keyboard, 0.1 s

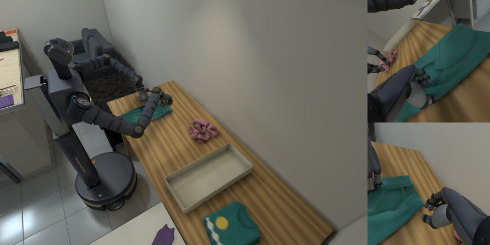R -148 985 1218, 0 100 0, 47 0 89, 15, tips 15 32 125, 21 62 126, 4 62 125, -12 63 122, -28 64 109. L -342 1066 1306, 0 100 0, -43 0 90, 31, tips 15 -24 124, 21 -70 125, 4 -70 125, -13 -71 122, -28 -72 109. Base. Camera 1896, 0 69 72, 100 0 0

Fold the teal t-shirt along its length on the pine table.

L> x1
